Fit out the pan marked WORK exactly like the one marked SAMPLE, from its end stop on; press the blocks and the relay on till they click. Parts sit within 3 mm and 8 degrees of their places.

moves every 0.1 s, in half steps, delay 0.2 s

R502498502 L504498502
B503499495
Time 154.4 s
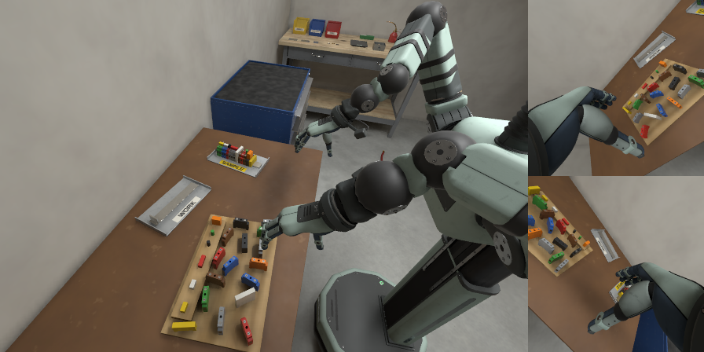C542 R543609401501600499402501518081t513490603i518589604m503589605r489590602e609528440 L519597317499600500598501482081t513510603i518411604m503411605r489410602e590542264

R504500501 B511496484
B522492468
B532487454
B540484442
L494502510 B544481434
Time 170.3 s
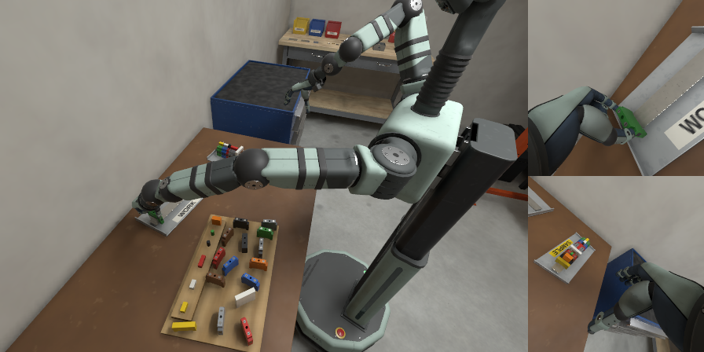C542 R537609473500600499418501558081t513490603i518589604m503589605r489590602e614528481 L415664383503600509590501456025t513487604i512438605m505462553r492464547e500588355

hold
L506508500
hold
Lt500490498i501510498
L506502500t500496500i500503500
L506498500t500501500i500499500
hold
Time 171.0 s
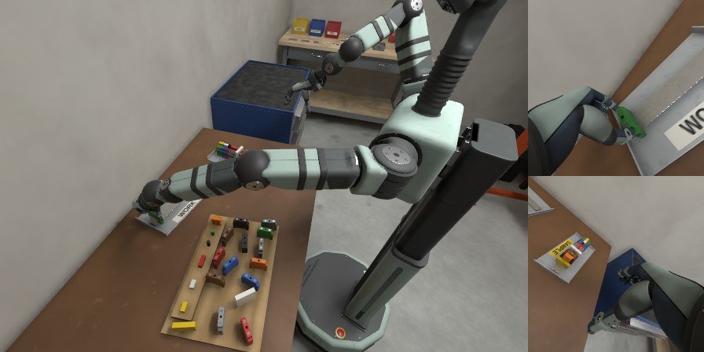C542 R538609473500600499418501558081t513490603i518589604m503589605r489590602e614528481 L415664383503599510590502456025t513487604i512438605m505462553r492464547e500589355

L506498498i500499500
Lt500501500
Lt500503500i500497500
Lt500506500i500492500m500501503r500501502
Li501490500m500500505r500501504
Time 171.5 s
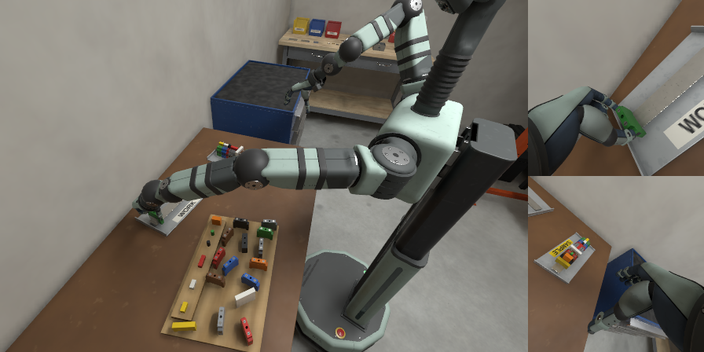C542 R537609473500600499418501558081t513490603i518589604m503589605r489590602e614528481 L415664383504600509590501456028t513489604i512435605m505462553r492464547e500588355

L504496502t500503500i500494500m500500505r500501504
Li500499500m500500505r500501505
Lm500501504r500501505
L506494502m500501504
hold
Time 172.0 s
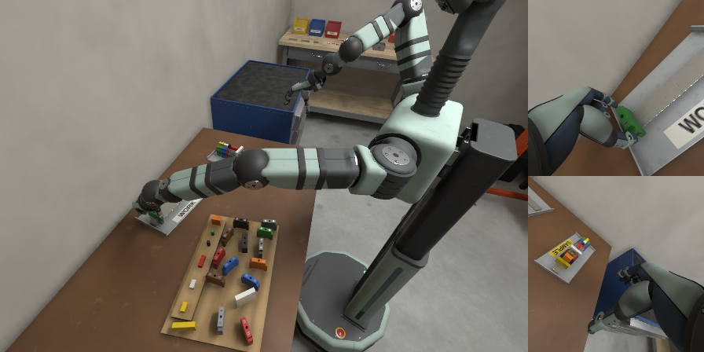C542 R537609473500600499418501558081t513490603i518589604m503589605r489590602e614528481 L415664383504600509590501456037t513494604i512427605m505463559r492466552e500588355

hold
hold
L508474500
L512454499
L522452499500510500500
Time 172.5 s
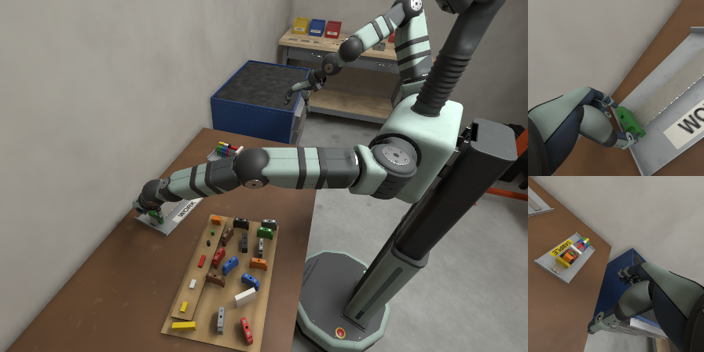C542 R537609473500600499418501558081t513490603i518589604m503589605r489590602e614528481 L415664383504600509590501456037t513494605i512427605m505464562r492466555e500587355

L534466496500522500500
L536480494500530500500
L536490494498536500500
L540494496498538502500
L544494496500538502500
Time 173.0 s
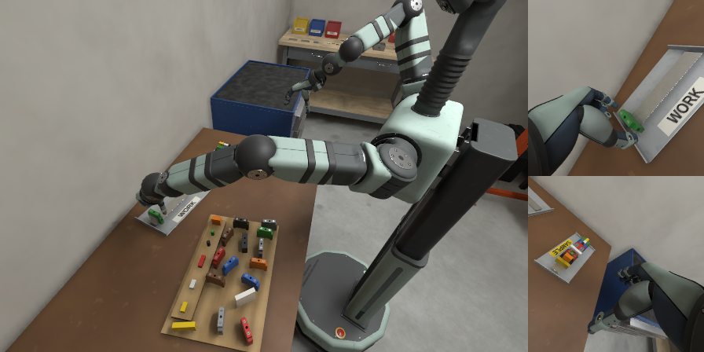C542 R537608473500600499418501558081t513490603i518589604m503589605r489590602e614528481 L421655383504600509583501444037t513494605i512427605m505464562r492466555e501576350

L548494495500538500500
L548494494500538500500
L546494496500538500500
L546496496500538500500
L546494496500538500500
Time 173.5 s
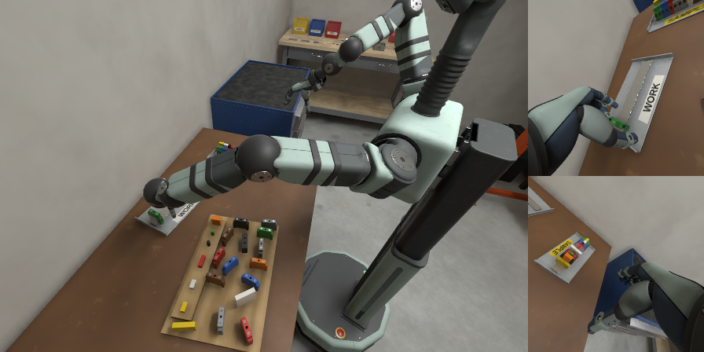C542 R537609473500600499418501558081t513490603i518589604m503589605r489590602e614528481 L433654381505600506555502416037t513494605i512427605m505464562r492466555e503572345

L548494495500538500500
L548496494498540500500
L548496495500540500500
L546496496500538502500
L546496494500538502500
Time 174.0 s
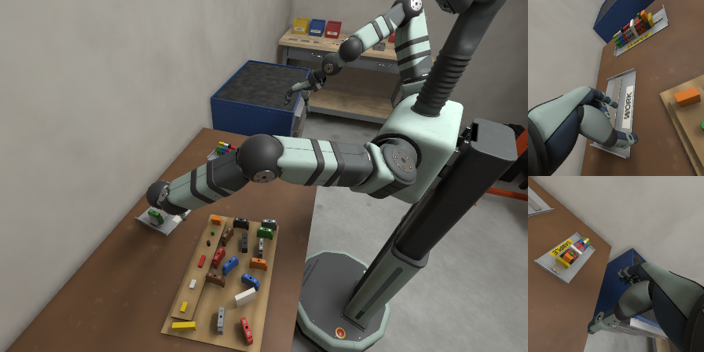C542 R537609473500600499418501558081t513490603i518589604m503589605r489590602e614528481 L444653380506600503525501403037t513494605i512427605m505464562r492466555e504570342

L548496495498538500500
L548496495498538500500
L546496496500538500500
L546498496500538500500
L548498495500538500500
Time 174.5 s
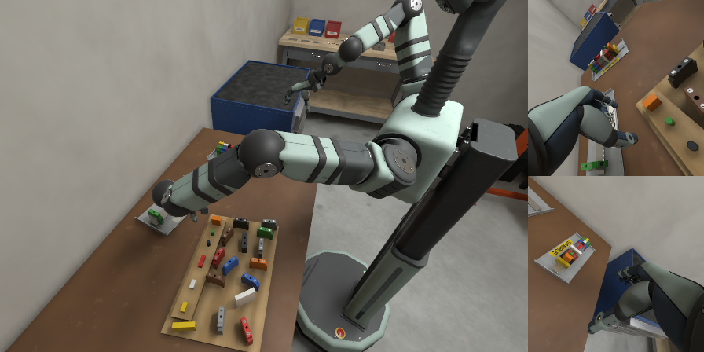C542 R537609473500600499418501558081t513490603i518589604m503589605r489590602e614528481 L457653378505600500485501401037t513494605i512427605m505464562r492466555e504568343

L548498495500538500500
L546498494500538500500
L546500494500538500500
L546500496502538500500
L546500496502538500500e505486520
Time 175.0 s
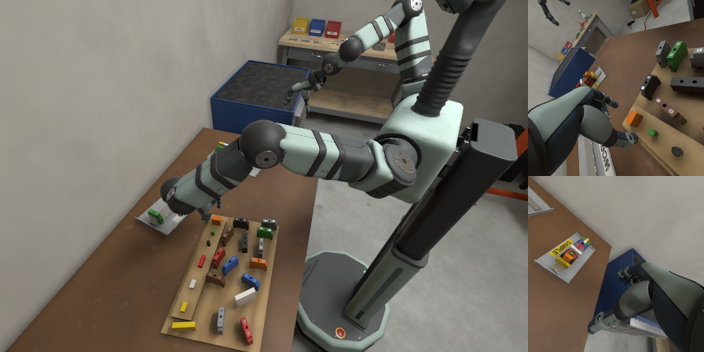C542 R537609473500600499418501558081t513490603i518589604m503589605r489590602e614528481 L468653376504600498451501413037t513494605i512427605m505464562r492466555e504565347

L548500495502538500500e505484524
L548500495502538500500e504488534
L546500494500538500500
L546500494500538500500
L546502496500538502500
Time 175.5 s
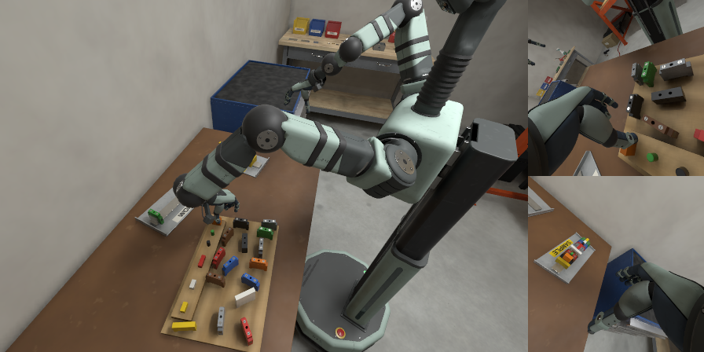C542 R537609473500600499418501558081t513490603i518589604m503589605r489590602e614528481 L480653375503600499424501435037t513494605i512427605m505464562r492466555e505561354

L548502495502538502500
L548502495502538500500
L546502494500538500500
L546502494500538500500
L546502496502538500500
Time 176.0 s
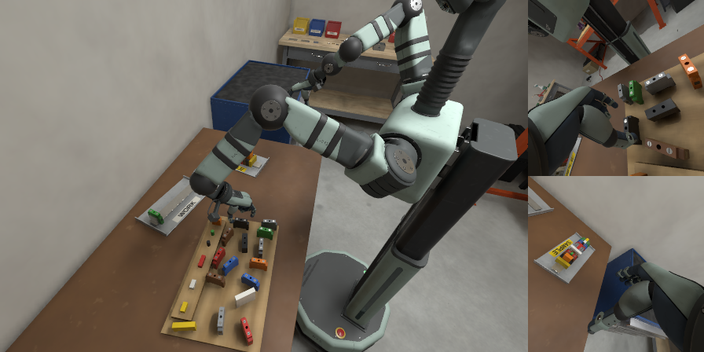C542 R537609473500600499418501558081t513490603i518589604m503589605r489590602e614528481 L492655373501600499406501466037t513494605i512427605m505464562r492466555e507558369

L546502494500538500500
L546502494500538500500
L546502496502538500500
L544502496502536502500
L536502494500528502500
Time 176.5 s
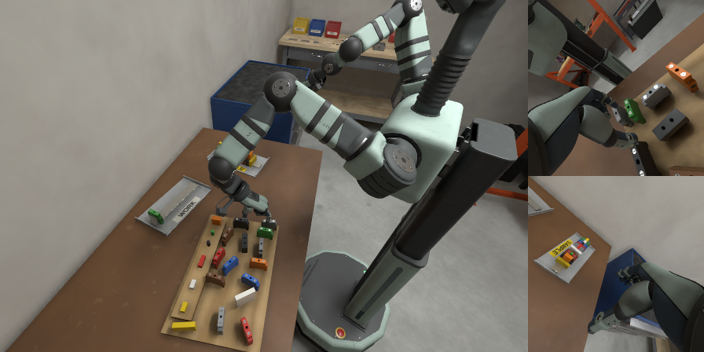C542 R537609473500600499418501558081t513490603i518589604m503589605r489590602e614528481 L503656372500600500400500502037t513494605i512427605m505464562r492466555e514558388

L526500497500520500500
L514500497500512500500
hold
hold
hold
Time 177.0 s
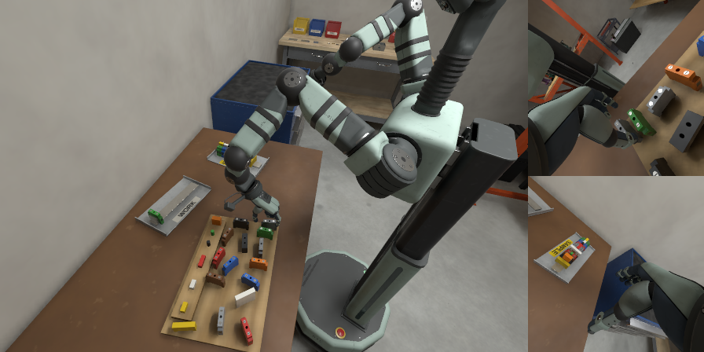C542 R537609473500600499418501558081t513490603i518589604m503589605r489590602e614528481 L510656371499600500402499522037t513494605i512427605m505464562r492466555e522560401

hold
hold
L502500498
hold
L502502498
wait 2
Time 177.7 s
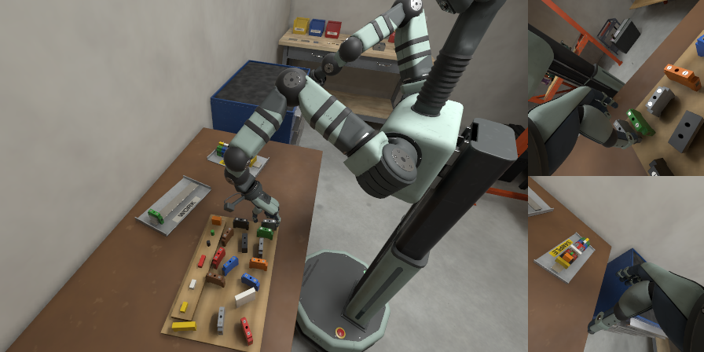C542 R537609473500600499418501558081t513490603i518589604m503589605r489590602e614528481 L510657371500600500402500522037t513494605i512427605m505464562r492466555e522560401

hold
L502514496t500497500i500503500
L502528492500498500500
L502534494t500492500i500508500m500500498r500500499
L502530496t500499500i500501500m500499500r500500501
L504516498m500500501
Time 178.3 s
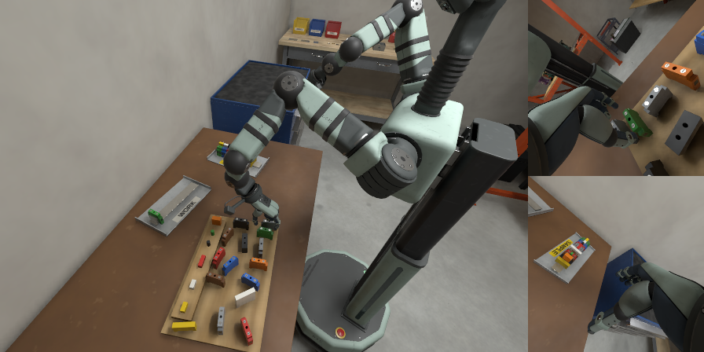C542 R538609473500600499418501558081t513490603i518589604m503589605r489590602e614528481 L510660370500600500402500521034t513493605i512429605m505464562r492466555e520563401

L504504500m500500501r500500501
hold
hold
Lt500498500i500501500
Lt500495500i500505500
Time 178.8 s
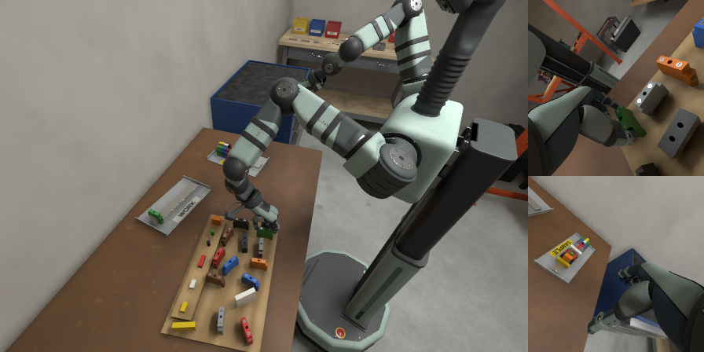C542 R537609473500600499418501558081t513490603i518589604m503589605r489590602e614528481 L510664370500600500402500521032t513491605i512430605m505463563r492466556e519566400

Lt500495500
Lt500495500i500505500
Lt500496500i500505500
Lt500499500i500503500
Lt500494499i501507499m500500499r500500498
Lt500488498i501512498m500500497
L502494500t501487498i502513498r500500497
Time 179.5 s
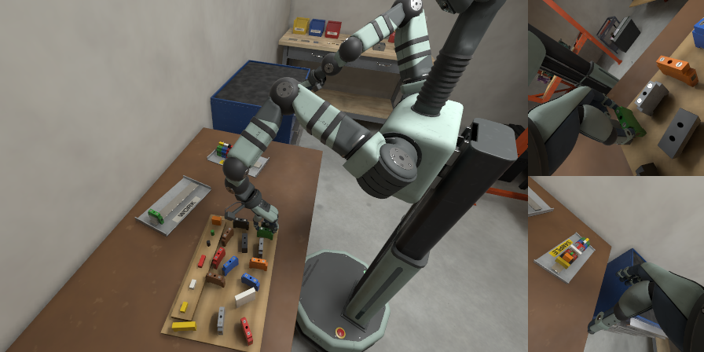C542 R537609473500600499418501558081t513490603i518589604m503589605r489590602e614528481 L510664370500600500402500521025t513487605i512435606m505463562r492466556e519566400

L502476500t501486497i502514497m500500497
L500456500t501486498m500500497r500500498
L490440503500496500500i501514497r500500498
L478436505500490500500m500500497r500500498
L474456503500480500500
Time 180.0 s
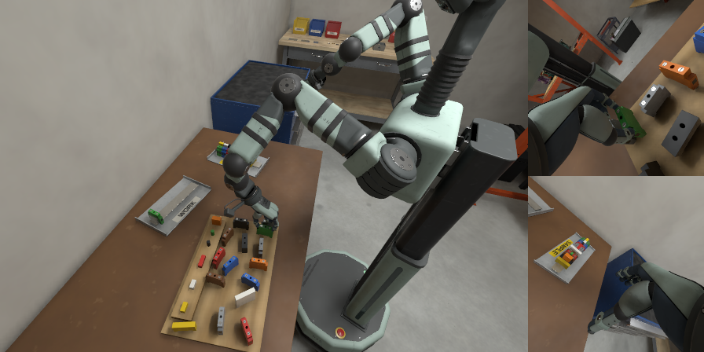C542 R537609473500600499418501558081t513490603i518589604m503589605r489590602e614528481 L510659370500600500402500521024t513486604i513437605m505463558r492466552e520562400

L476480501500468500500m500500498r500500498
L472494503500464500500m500500498r500500498
L466496506500462500500
L464496508500462500500
L464496508500464500500t502485498m500499499r500499499
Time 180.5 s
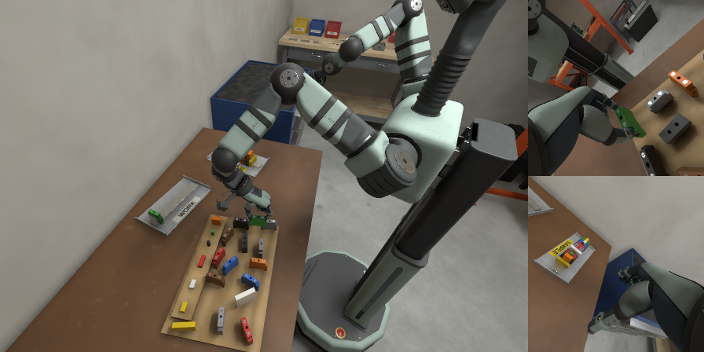C542 R537609473500600499418501558081t513490603i518589604m503589605r489590602e614528481 L503650371499600500400499499024t513486605i513437605m505463555r492466549e517554388

L462496508500464500500
L462498508500462502500
L462496508500462502500
L462496510500464500500t501486497m500500499r500499499
L462496510500464500500
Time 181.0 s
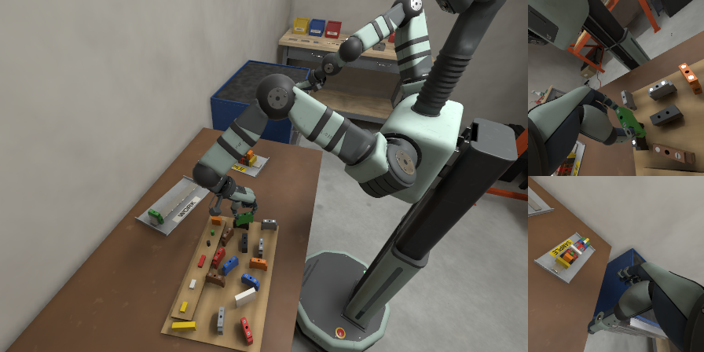C542 R537609473500600499418501558081t513490603i518589604m503589605r489590602e614528481 L492649373500600500406500465024t513486605i513437605m505462553r492465548e510554370

L464498508500462502500
L464498508500462502500
L462498510502464502500
L462498510500464502500
L462500508500464500500
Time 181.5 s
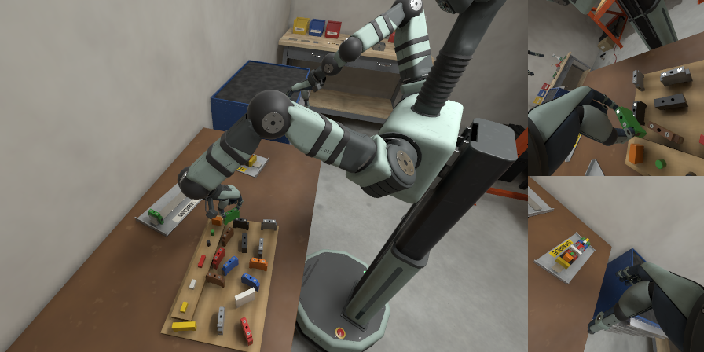C542 R537609473500600499418501558081t513490603i518589604m503589605r489590602e614528481 L481649376500600500424500435024t513486604i513437605m505462552r492464547e507556357

L462500508500462500500
L464500508500462502500
L464500510500464502500
L462500510500464502500
L462502510500464500500
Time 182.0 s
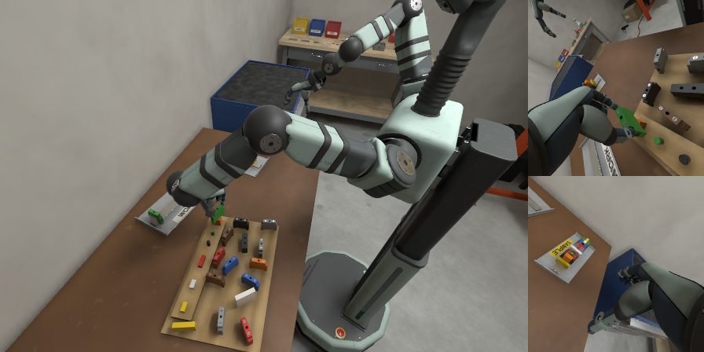C542 R537609473500600499418501558081t513490603i518589604m503589605r489590602e614528481 L470649378500600500451500413024t513486604i513437605m505462552r492464547e506559349

L462504510500464500500
L462504508500462502500
L462504508500462502500
L464504510500464502500
L464506510500464502500
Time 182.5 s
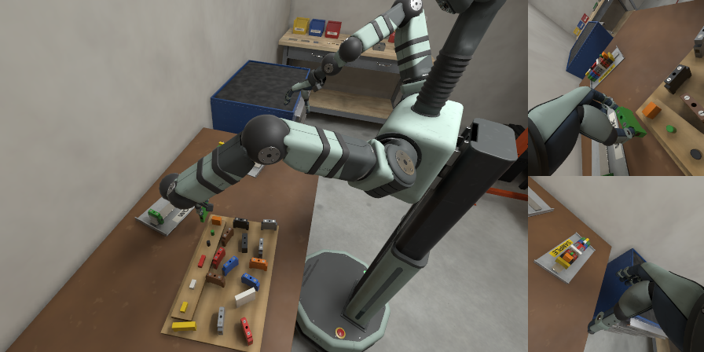C542 R537609473500600499418501558081t513490603i518589604m503589605r489590602e614528481 L458650380500600500484500401024t513486604i513437605m505462552r492464547e505562346

L462506510500462502500
L462506508500462500500
L464506508500464500500
L464508510500464502500
L462508510498464502500
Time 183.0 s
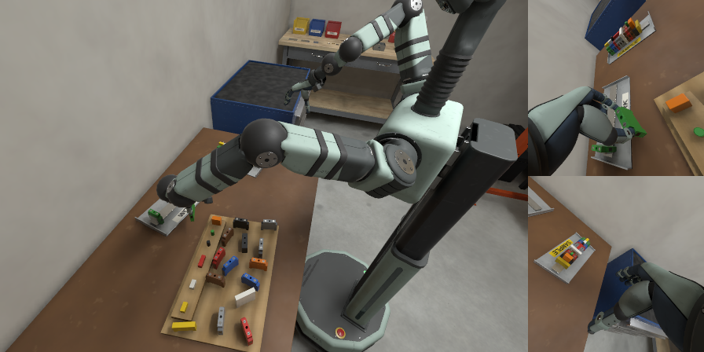C542 R537609473500600499418501558081t513490603i518589604m503589605r489590602e614528481 L449652383500600500515500401024t513486604i513437605m505462552r492464547e505565346

L462508510498462502500
L462510510500462502500
L462510508500464502500
L464508508500464502500
L462508510500462502500
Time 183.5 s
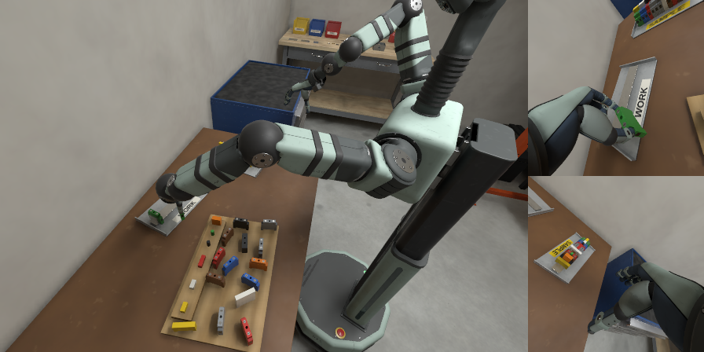C542 R537609473500600499418501558081t513490603i518589604m503589605r489590602e614528481 L436655385500600500551500414024t513486604i513437605m505462552r492464547e503567350

L462508510500462500500
L462508510500464500500
L464508510500464502500
L466508508498466502500
L474506507498472502500
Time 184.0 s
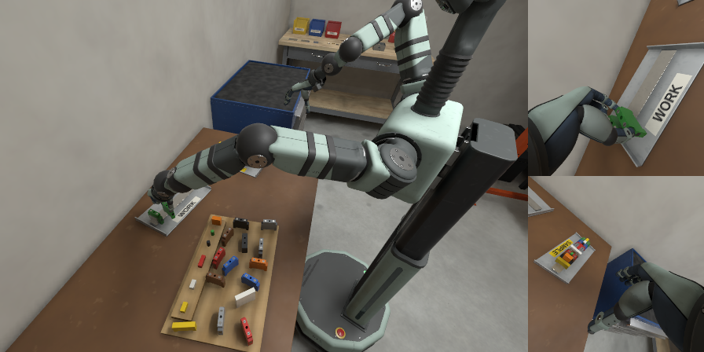C542 R537609473500600499418501558081t513490603i518589604m503589605r489590602e614528481 L425658388500600500577500437024t513486604i513437605m505462552r492464547e502573355

L482504505500480502500
L492498502500490502500
L500498500500496500500
L504496500
hold
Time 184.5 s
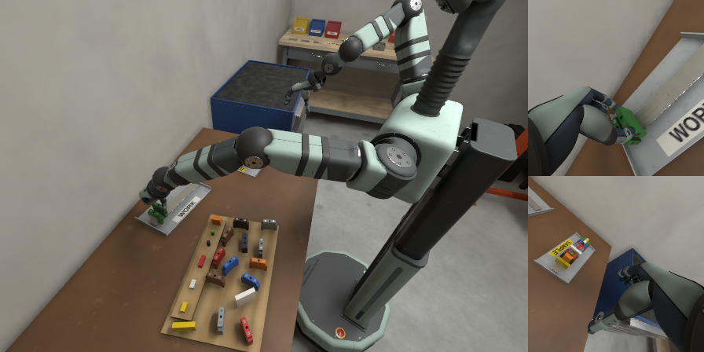C542 R537609473500600499418501558081t513490603i518589604m503589605r489590602e614528481 L418661389500600500590500455024t513486604i513437605m505462552r492464547e501578361

hold
L500502492502502500500
L495506484
L495508484502502500500
L500508492
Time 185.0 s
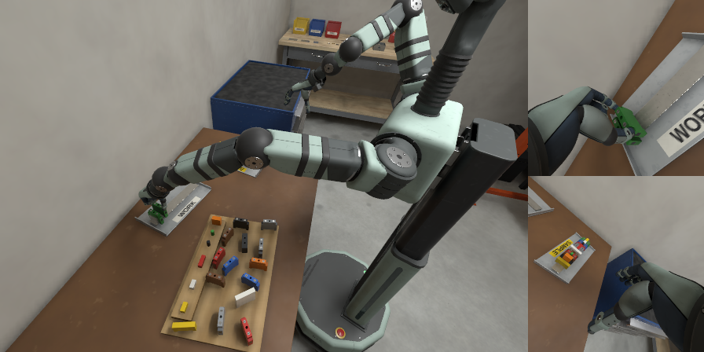C542 R537609473500600499418501558081t513490603i518589604m503589605r489590602e614528481 L418661388500600501590500455024t513486604i513437605m505462552r492464547e501579360

L504510498
L504508498
L504508498
L506510498
L506510498
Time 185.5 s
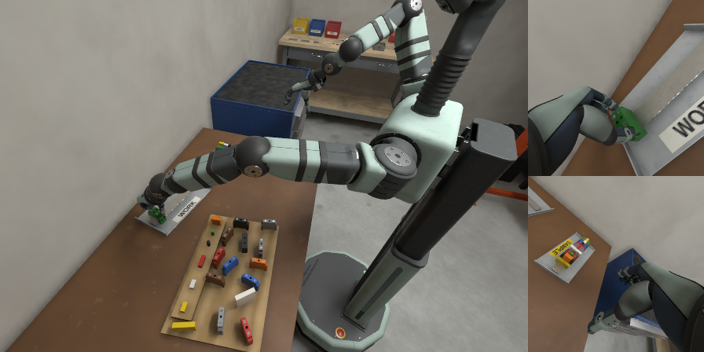C542 R537609473500600499418501558081t513490603i518589604m503589605r489590602e614528481 L417664386500600502589501455024t514486604i513437605m505462552r492464547e500583359

hold
L504510498t499486498r500499500
hold
hold
L506504498t500489499i501509499
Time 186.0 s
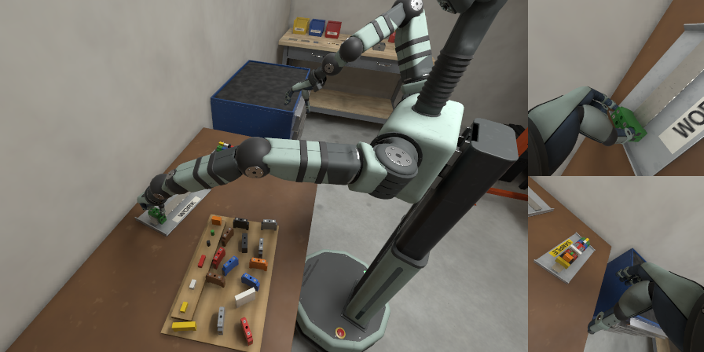C542 R538608473500600499418501558081t513490603i518589604m503589605r489590602e614528481 L417664387499600502589502455024t514487604i513437605m505462552r492464547e500584359

L506498496t500496500i500503500
Lt500501500i501500500
L504498498i500499500
Lt500501500
Lt500501500
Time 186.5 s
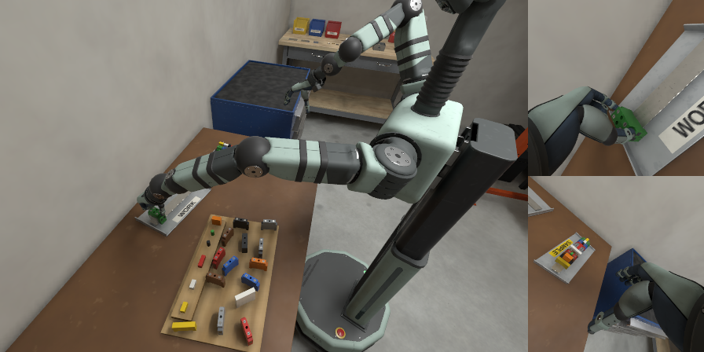C542 R537609473501600499418501558081t513490603i518589604m503589605r489590602e614528481 L417664386500600502589501455026t514488605i513436605m505462552r492464547e500583359

Lt500503500i500498500
Lt500506500i500493500m500501503r500501502
Lt499505500i500491500m500500505r500502505
Li500494500m500500506r500502506
L506494502i500498500m500500505r500501505
